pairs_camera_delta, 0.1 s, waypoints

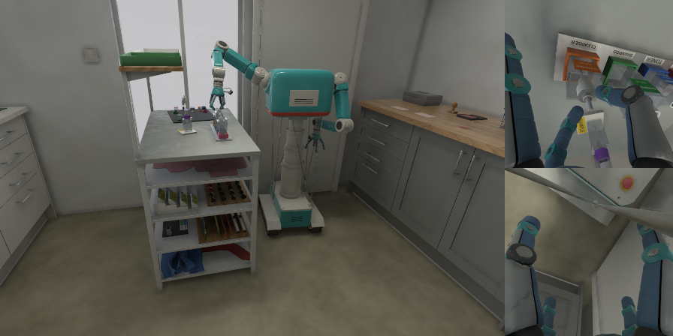R 504 -162 2230, -2 91 41, 8 -41 91, 126, tips 0 -73 123, 72 0 123, 0 72 123, -72 0 123. L -218 -367 1708, -7 98 19, 96 12 -25, 23, tips 0 18 123, 92 0 112, 0 -18 123, -93 0 111. Base. Camera 1356, 2 -91 -42

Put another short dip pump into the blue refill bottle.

R: position x=+0 y=+0 z=+1 rotation rx=+0.1 ry=-0.5 rz=+0.5 | L: position x=+0 y=-24 z=-7 rotation rx=+0.0 ry=-0.6 rz=+0.8 grip=-1 thumb thumb_x=+0 thumb_y=+0 thumb_z=+0 index index_x=+4 index_y=+0 index_z=-4 middle middle_x=+0 middle_y=+1 middle_z=+0 ring ring_x=-2 ring_y=+0 ring_z=-2 | base forward=+0 left=+0 turn_left=+0.0
